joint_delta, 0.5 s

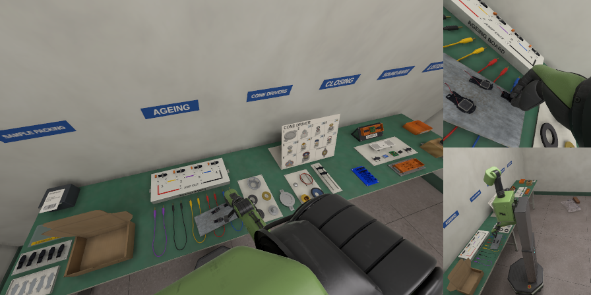R joints -20 5 97 -40 6, 355 -196 34, 0 -3 -100, 100 -5 0, 0, tips 16 38 124, 24 51 125, 6 54 125, -10 40 66. Torso joints 907. Base. Camera 119 -33 857, 57 -28 -77, -44 -90 0

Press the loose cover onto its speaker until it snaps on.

R509499466526501500t500509498i499496499m500493499r500500499 B500500500
